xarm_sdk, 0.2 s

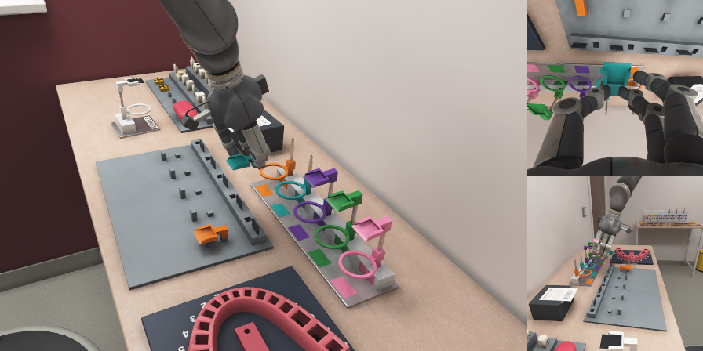R 633 224 1014, 26 22 -94, -55 83 5, 9, tips 0 -19 176, 30 38 178, 0 14 179, -30 38 178. Base. Camera 722 -516 1463, -8 83 -56, 99 12 4
arm.set_servo_cartesian([632.6, 223.6, 1013.8, 177.1, 19.8, -147.6])
arm.set_gripper_position(52)
arm.move_thumb(0.0, -18.8, 176.4)
arm.move_index(30.3, 38.1, 178.1)
arm.move_middle(0.0, 13.8, 178.7)
arm.move_ring(-30.3, 38.1, 178.1)
base.move(0.0, 0.0, 0.0)

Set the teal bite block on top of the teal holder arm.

arm.set_servo_cartesian([680.4, 239.8, 1037.1, 177.1, 20.1, -147.6])
arm.set_gripper_position(0)
arm.move_thumb(0.0, -13.6, 174.9)
arm.move_index(30.3, 38.3, 178.1)
arm.move_middle(0.0, 4.0, 174.8)
arm.move_ring(-30.3, 38.3, 178.0)
